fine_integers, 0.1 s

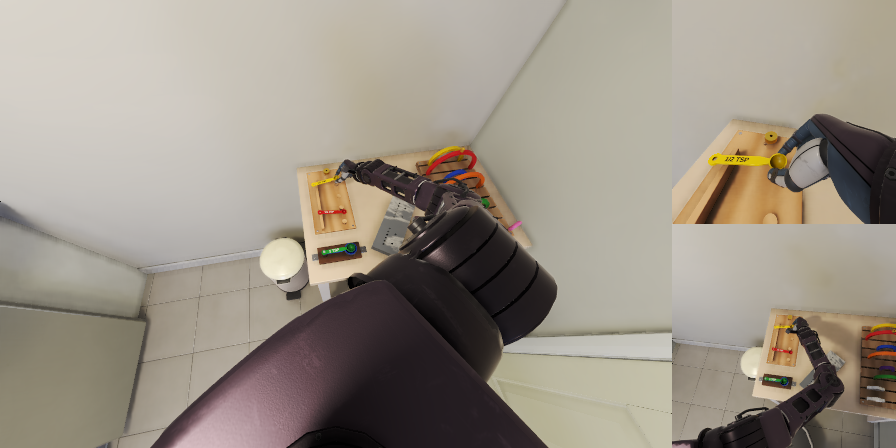R 514 -401 53, 38 45 -81, 76 -65 -1, 9, tips 13 23 105, 13 53 105, 6 37 55, -9 34 51, -17 33 47. Base. Head -40 62. Camera 101 -46 704, 36 -30 -88, -65 -76 0
51364,-40083,5263,-25155,-11439,-8031,864,1259,2339,10450,1276,5251,10540,558,3674,5549,-861,3404,5061,-1697,3257,4724,0,0,0,-7038,10768

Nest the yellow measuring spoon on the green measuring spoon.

47848,-38001,7154,-25140,-11462,-8054,0,1341,3352,10176,1376,4257,10247,549,3671,5499,-887,3407,5002,-1612,3267,4775,-5,-3,-2,-7030,10766
